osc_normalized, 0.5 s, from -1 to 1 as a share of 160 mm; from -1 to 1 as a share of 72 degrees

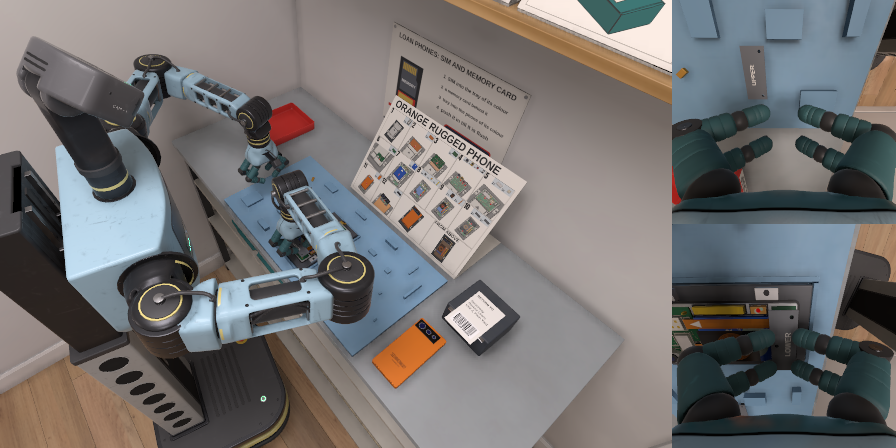R 360 8 40, -1 1 -100, -98 -21 0, 14, tips 19 -15 109, 19 15 109, -19 15 109, -19 -15 109. L 367 249 73, 0 0 -100, -98 -20 0, 23, tips 19 20 109, 19 -20 109, -19 -19 109, -19 20 109. Base. Camera 175 -588 900, 28 56 -78, 90 -44 1

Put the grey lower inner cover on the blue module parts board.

[0.000, 0.004, 0.039, 0.000, 0.000, 0.000, 1.00, 0.000, 0.000, 0.000, 0.000, 0.000, 0.006, 0.000, 0.000, 0.000, 0.000, -0.007, 0.000, 0.000, 0.000, 0.000, 0.000, 0.000, 0.000, 0.58, 0.000, 0.000, 0.000, 0.000, 0.000, 0.000, 0.000, 0.000, 0.000, 0.000, 0.000, 0.000, 0.000, 0.000, 0.000]
